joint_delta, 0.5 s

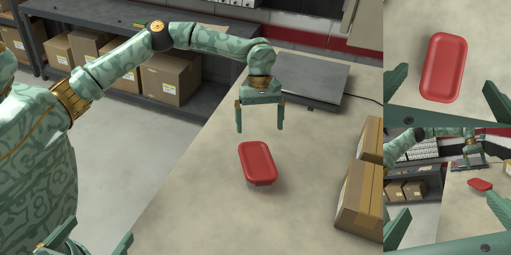R joints 55 34 -20 119 -89 81 -58, 417 -63 1179, -7 99 -15, 99 9 10, 110. L joints -37 123 32 65 -64 86 -94, 558 477 1062, 22 -34 -91, -85 -52 -1, 110. Torso joints 288. Camera 723 -300 1715, -34 68 -65, 90 44 -1

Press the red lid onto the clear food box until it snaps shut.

L503505498490499514491500
